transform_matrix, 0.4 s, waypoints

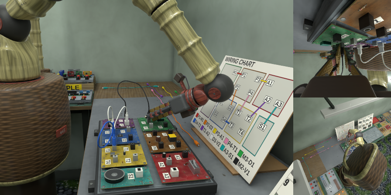R 518 102 872, -78 37 -50, -43 -90 1, 10. Base. Camera 711 -701 1160, -25 93 -26, 96 26 1
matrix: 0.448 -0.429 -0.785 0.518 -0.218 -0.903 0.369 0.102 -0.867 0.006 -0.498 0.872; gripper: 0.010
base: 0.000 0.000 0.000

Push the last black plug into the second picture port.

matrix: 0.455 -0.430 -0.780 0.518 -0.222 -0.903 0.368 0.102 -0.862 0.006 -0.507 0.867; gripper: 0.006
